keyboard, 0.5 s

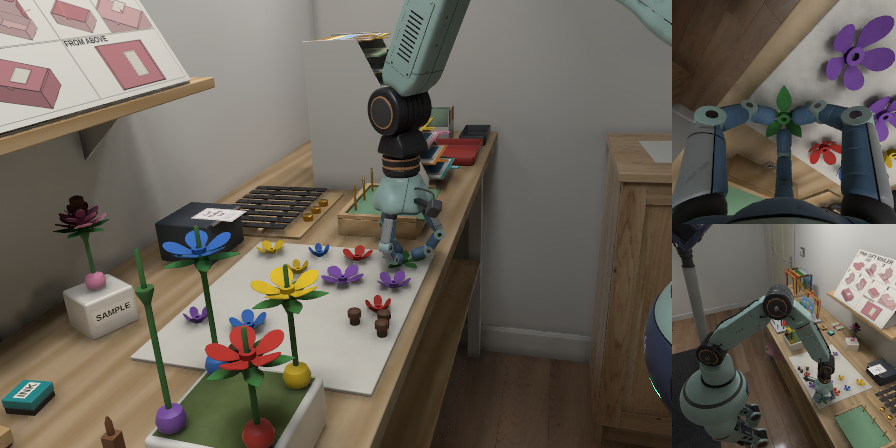R 85 423 925, 0 100 0, -100 0 7, 22, tips 0 -19 133, 16 10 133, -16 9 132. Base. Camera 1236, -3 36 93, 100 7 0

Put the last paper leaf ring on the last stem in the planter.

> f7 x6 thumb 0 5 0 index -4 -2 0 middle 4 -2 0
